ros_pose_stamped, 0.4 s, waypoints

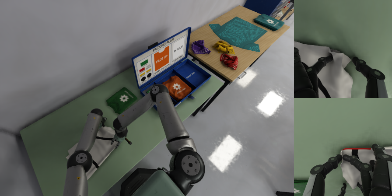R 470 -139 31, 18 5 -98, -22 98 1, 0, tips 0 -11 144, 23 78 145, 0 7 144, -23 78 145. L 657 -71 20, 21 4 -98, 23 -97 1, 48, tips 0 33 145, 23 -102 129, 0 -33 147, -23 -103 129. Base. Camera 153 -86 1053, 38 -36 -85, -66 -75 3
right_pose: {position: {x: 0.4696, y: -0.1391, z: 0.0307}, orientation: {x: -0.108, y: 0.990, z: 0.014, w: 0.093}}
right_gripper: {position: 0.0000}
right_thumb: {thumb_x: 0.0000, thumb_y: -0.0111, thumb_z: 0.1443}
right_index: {index_x: 0.0230, index_y: 0.0776, index_z: 0.1454}
right_middle: {middle_x: 0.0000, middle_y: 0.0065, middle_z: 0.1443}
right_ring: {ring_x: -0.0230, ring_y: 0.0782, ring_z: 0.1454}
left_pose: {position: {x: 0.6572, y: -0.0711, z: 0.0199}, orientation: {x: -0.988, y: -0.113, z: -0.106, w: 0.009}}
left_gripper: {position: 0.0478}
left_thumb: {thumb_x: 0.0000, thumb_y: 0.0326, thumb_z: 0.1453}
left_index: {index_x: 0.0230, index_y: -0.1025, index_z: 0.1292}
left_middle: {middle_x: 0.0000, middle_y: -0.0330, middle_z: 0.1468}
left_ring: {ring_x: -0.0230, ring_y: -0.1026, ring_z: 0.1289}
base: {forward: 0.0000, left: 0.0000, turn_left: 0.000}

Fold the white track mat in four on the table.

right_pose: {position: {x: 0.4697, y: -0.1392, z: 0.0307}, orientation: {x: -0.108, y: 0.990, z: 0.014, w: 0.093}}
right_thumb: {thumb_x: 0.0000, thumb_y: -0.0044, thumb_z: 0.1412}
right_index: {index_x: 0.0230, index_y: 0.0775, index_z: 0.1454}
right_middle: {middle_x: 0.0000, middle_y: -0.0009, middle_z: 0.1408}
right_ring: {ring_x: -0.0230, ring_y: 0.0781, ring_z: 0.1455}
left_pose: {position: {x: 0.6576, y: -0.0740, z: 0.0195}, orientation: {x: -0.988, y: -0.113, z: -0.106, w: 0.009}}
left_gripper: {position: 0.0725}
left_thumb: {thumb_x: 0.0000, thumb_y: 0.0463, thumb_z: 0.1449}
left_index: {index_x: 0.0230, index_y: -0.1028, index_z: 0.1289}
left_middle: {middle_x: 0.0000, middle_y: -0.0452, middle_z: 0.1464}
left_ring: {ring_x: -0.0230, ring_y: -0.1022, ring_z: 0.1294}
base: {forward: 0.0001, left: 0.0001, turn_left: 0.000}
